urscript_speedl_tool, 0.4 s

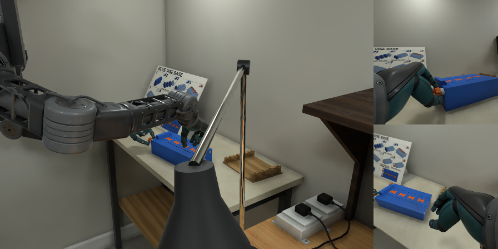R 9 450 1050, -24 93 29, 77 0 64, 20, tips 15 29 124, 24 64 125, 6 64 125, -10 40 66. L -154 540 1299, 76 63 -17, -60 58 -55, 11, tips 15 -28 125, 16 -63 126, 6 -44 70, -10 -41 62. Base. Camera 595, 0 34 94, 100 0 0

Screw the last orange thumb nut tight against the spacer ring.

speedl(in_tool([0.000, 0.000, 0.000, 0.00, 0.00, 0.00]), a=5) # right
rq_move(200) # right
set_thumb([0.000, 0.000, 0.000]) # right
set_index([0.000, 0.000, 0.000]) # right
set_middle([0.000, 0.000, 0.000]) # right
set_ring([0.000, 0.000, 0.000]) # right
speedl(in_tool([-0.002, -0.006, 0.002, -0.80, 0.01, -0.68]), a=5) # left
rq_move(214) # left
set_thumb([0.000, -0.002, 0.000]) # left
set_index([-0.002, -0.007, 0.000]) # left
set_middle([0.000, 0.000, 0.004]) # left
set_ring([0.000, 0.000, 0.007]) # left
set_base([0.000, 0.000, 0.000])
